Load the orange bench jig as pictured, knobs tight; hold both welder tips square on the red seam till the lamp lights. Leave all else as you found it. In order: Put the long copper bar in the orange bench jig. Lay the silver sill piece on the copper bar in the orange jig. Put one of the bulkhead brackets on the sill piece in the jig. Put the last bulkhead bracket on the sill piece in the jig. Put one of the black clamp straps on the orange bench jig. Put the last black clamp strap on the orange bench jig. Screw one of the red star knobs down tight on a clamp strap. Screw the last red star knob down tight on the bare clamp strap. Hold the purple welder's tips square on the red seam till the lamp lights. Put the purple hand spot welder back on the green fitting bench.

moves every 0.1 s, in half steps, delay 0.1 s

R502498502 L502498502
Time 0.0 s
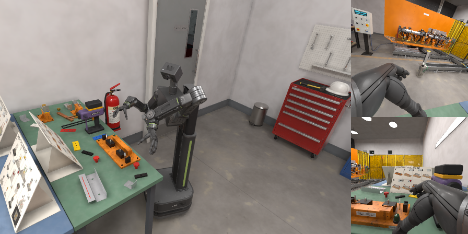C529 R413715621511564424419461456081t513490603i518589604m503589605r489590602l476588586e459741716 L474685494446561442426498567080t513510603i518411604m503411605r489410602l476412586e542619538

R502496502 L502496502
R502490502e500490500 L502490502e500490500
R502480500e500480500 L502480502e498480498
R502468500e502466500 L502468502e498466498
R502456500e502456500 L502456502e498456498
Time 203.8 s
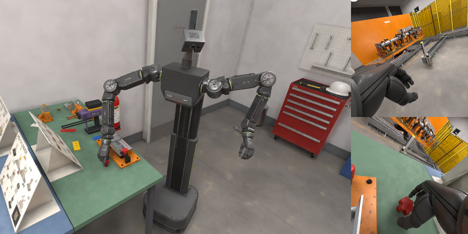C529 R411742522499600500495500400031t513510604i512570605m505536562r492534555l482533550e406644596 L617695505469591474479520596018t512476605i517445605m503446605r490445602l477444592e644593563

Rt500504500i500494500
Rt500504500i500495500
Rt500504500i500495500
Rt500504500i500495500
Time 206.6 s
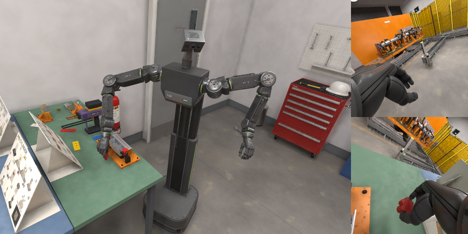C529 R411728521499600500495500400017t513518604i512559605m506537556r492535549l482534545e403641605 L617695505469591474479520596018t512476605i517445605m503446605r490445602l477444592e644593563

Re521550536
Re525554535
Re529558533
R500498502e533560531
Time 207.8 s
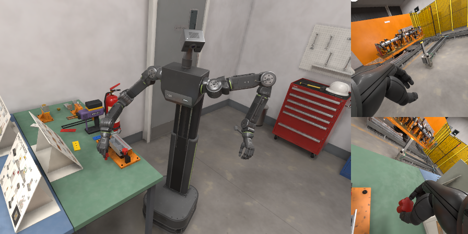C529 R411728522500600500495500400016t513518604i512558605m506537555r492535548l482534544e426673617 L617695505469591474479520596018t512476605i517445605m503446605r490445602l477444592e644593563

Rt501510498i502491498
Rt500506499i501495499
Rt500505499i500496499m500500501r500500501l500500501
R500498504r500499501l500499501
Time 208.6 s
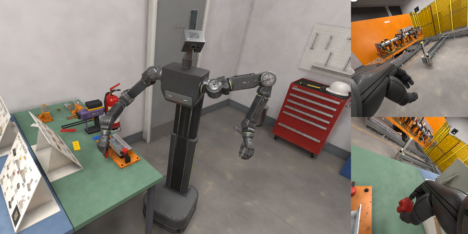C529 R409724528501600499491499400017t513518604i512559605m506537555r492535549l482534545e424670623 L617695505469591474479520596018t512476605i517445605m503446605r490445602l477444592e644593563

R469442621498518490500t500507499i501493499e484434616
R467450631500518492500t501508498i502492498m500501500r499500499e489422620
R465460635500516496500t501509498i501490498m500501498r499501498l500501499e500416616
R463470635502516498500t501510498i501489497
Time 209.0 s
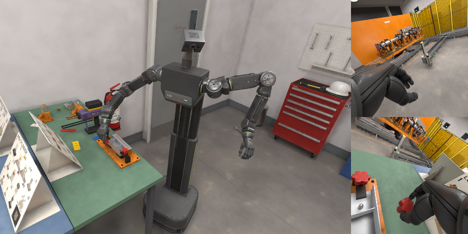C529 R404715549506600498481499402017t513519604i513558605m506537555r491535549l482534545e422658644 L617695505469591474479520596018t512476605i517445605m503446605r490445602l477444592e644593563

R463482635504514502500t501512498i501489497m500500498
R461494635506514506500l500500499
R465508627508510508500m500500499r500500499
R468520613508510510500e557486559
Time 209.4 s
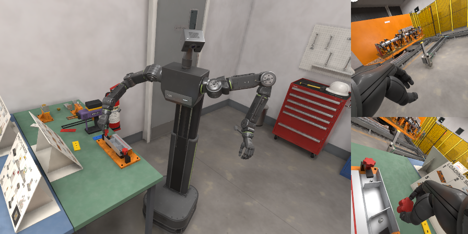C529 R397713572503600499473500404016t513519604i513558605m506538553r491536548l482535543e429648660 L617695505469591474479520596018t512476605i517445605m503446605r490445602l477444592e644593563

R478534582506506508500e553516533
R487542550e542530513
R494534522
R498520508t501509498i501491498
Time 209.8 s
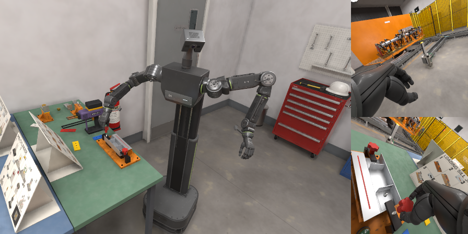C529 R394719583500600501471501404016t513519604i513558605m506538553r491536547l482535543e436651664 L617695506469591474479520596018t512476605i517445605m503446605r490445602l477444592e644593563

Rt501506499i501495499
R500502500502500500500t501504499i501496499m500500501r500500501l500500501
Rm500500502
Rr500500502l501500502
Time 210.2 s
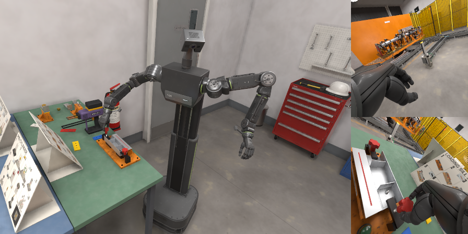C529 R394720583499600502471502404017t513518604i513558605m506538554r491536548l481535544e436651664 L617695505469591474479520596018t512476605i517445605m503446605r490445602l477444592e644593563

Rt500505499m500499502
hold
hold
R500500498
hold
R500500498
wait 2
R500502500
R500506500
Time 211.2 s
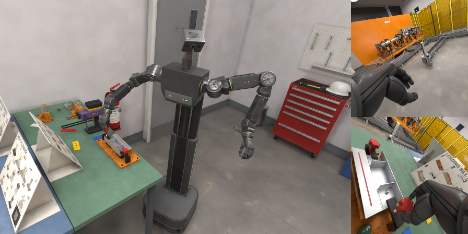C529 R394720583499600502471502404017t513518604i513558605m506537556r491536549l482535545e436651664 L617695505469591474479520596018t512476605i517445605m503446605r490445602l477444592e644593563

R500510500498500500500
R498512500498498500500
R498514500
R500514498
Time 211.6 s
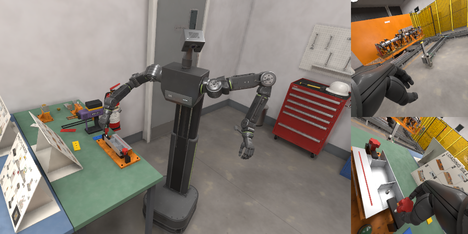C529 R394722583499600501471501404017t513518604i513558605m506537556r491536549l482535545e436652663 L617695505469591474479520596018t512476605i517445605m503446605r490445602l477444592e644593563

R500514498
R500514498
R500514500
R500512500
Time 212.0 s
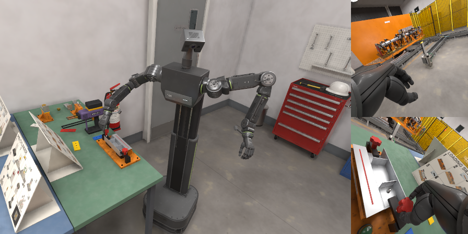C529 R394724583500600501471501404017t513518604i513558605m506537556r491536549l482535545e436653663 L617695505469591474479520596018t512476605i517445605m503446605r490445602l477444592e644593563

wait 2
R500500500t501508499i500494499
Rl500500499
Rm500501499r500500499
hold
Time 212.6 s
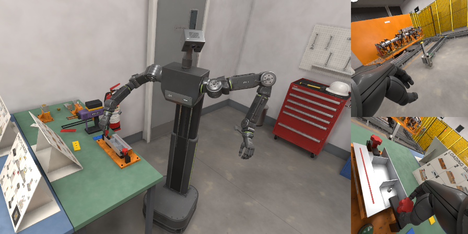C529 R394725583499600501472501404017t513518604i513558605m506537555r491536549l482535544e436653663 L617695505469591474479520596018t512476605i517445605m503446605r490445602l477444592e644593563

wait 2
R500500502t501506499i501495499m500500499
R500500506t500502500i500498500m500500499
R504500514t500499500i500501500m500500501
R506500522t500498500m500500501
R507500526t500497500i500500499
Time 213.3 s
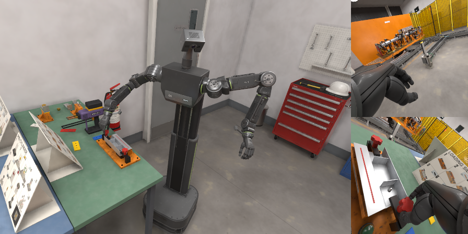C529 R395725584499600501472501404019t513519604i512562606m506538554r491536549l482535544e437652664 L617695505469591474479520596018t512476605i517445605m503446605r490445602l477444592e644593563

R503500526t500496500i500498499
R489500528t500494500i500498499r500500501l500500501
R477500534t500490500i501501500m500499504r500499503l500498502
R479500544t500486500i501504500m500500505r500499504l500498503e512494510
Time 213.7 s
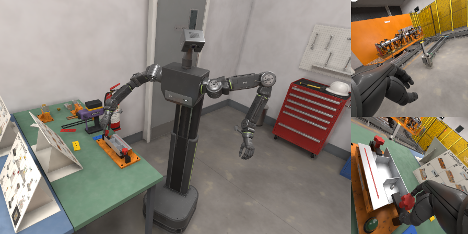C529 R394725588499600501472501404032t513512604i512575605m506537556r491535550l482534545e437650666 L617695505469591474479520596018t512476605i517445605m503446605r490445602l477444592e644593563

R491500550t500489500i501503501m500500505r500500503l500499502e534508517
R513502548m500500504r500500503e556520519
R531502539500500500500i500497501l501500501e564524519
R544500519i501493501l501500501e556520515
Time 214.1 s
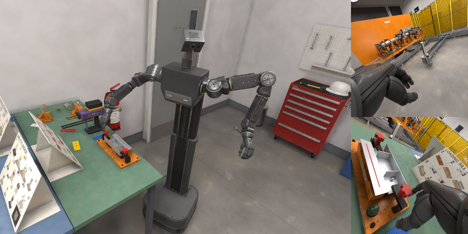C529 R394725596499600501471501404046t513501604i510584604m506537561r492535553l482533547e445652669 L617695505469591474479520596018t512476605i517445605m503446605r490445602l477444592e644593563

R550500499i504492502r500500501
R547500475i505494501l500500501
R533500459l500500501
R509500450r500499501l500500502
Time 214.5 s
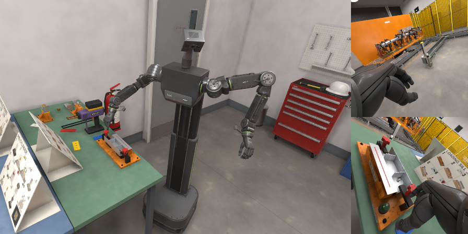C529 R401725594499600501471501404041t513501604i513572606m506537562r492535554l482533548e450655669 L617695506469591474479520596018t512476605i517445605m503446605r490445602l477444592e644593563

R487502452i502504500
R467502463i500506500
R454502479i500508500
R450500501i499508499
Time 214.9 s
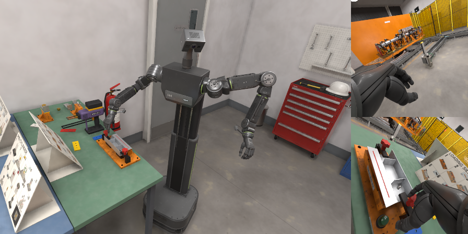C529 R399725588500600501472501404041t513501604i516573606m506537562r492534555l482533550e445657665 L617695505469591474479520596018t512476605i517445605m503446605r490445602l477444592e644593563

R454500521i498506499
R469500539i497503499
R487500548
R511500546i497496500
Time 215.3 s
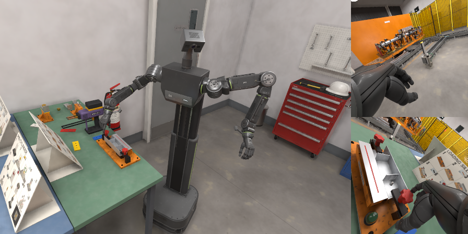C529 R392725592500600501472501404047t513501604i515585604m506537562r492534555l482533550e444655666 L617695505469591474479520596018t512476605i517445605m503446605r490445602l477444592e644593563

R529500539i497493501
R544500519i498491501
R552500499i502490502
R549502475i503492501
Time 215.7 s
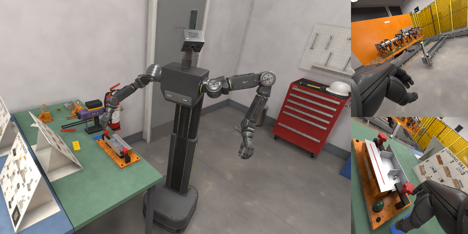C529 R397725597499600501471501404043t513501604i510576605m506537562r492534555l482533550e449654670 L616695506469591474479520596018t512476605i517445605m503446605r490445602l477444592e644593563

R535502459i503497501
R511502450
R487500450i502504500
R467500463i501507500
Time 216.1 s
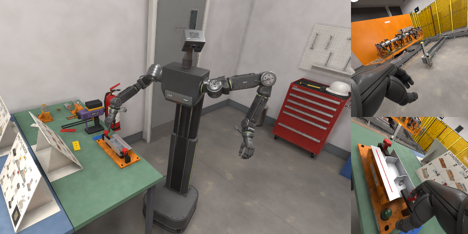C529 R402725590500600501471501404039t513501604i514568606m506537562r492534555l482533550e449657667 L617695506469591474479520596018t512476605i517445605m503446605r490445602l477444592e644593563

R452502479i500510499
R446502501i499511499
R450502521i498507499
R467502539i498503500
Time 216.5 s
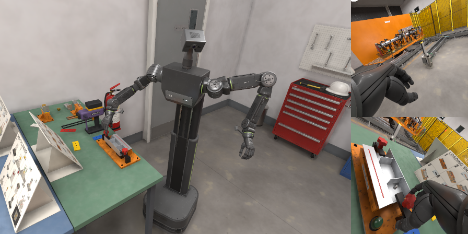C529 R395725588500600501472501404044t513501604i516579605m506537562r492534555l482533550e443657664 L617695505469591474479520596018t512476605i517445605m503446605r490445602l477444592e644593563

R489500548i497500500
R513500546i497497500
R531500537i497494501
R546500517i498491501
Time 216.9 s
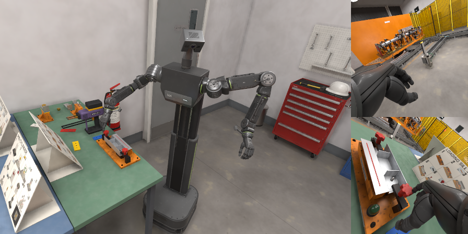C529 R393725595500600501472501404048t513501604i511585604m506537562r492534555l482533550e446655668 L617695505469591474479520596018t512476605i517445605m503446605r490445602l477444592e644593563

R552500497i502490502
R549500475i503492501
R533500459
R509500450i503501500
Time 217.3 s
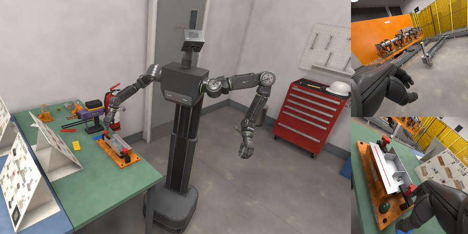C529 R401725595499600501471501404041t513501604i511572605m506537562r492534555l482533550e450656669 L617695506469591474479520596018t512476605i517445605m503446605r490445602l477444592e644593563

R487502450i502504500
R467502461i501507500
R452502477i500510500
R446502501i499512499
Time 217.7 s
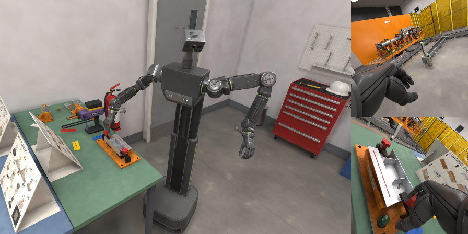C529 R399725588500600501472501404042t513501604i516574606m506537562r492534555l482533550e446658665 L618695505468591474479520596018t512476605i517445605m503446605r490445602l477444592e644593563

R450502521i498508499
R467500539i497504499
R489500548i497500500
R515500546i497496501
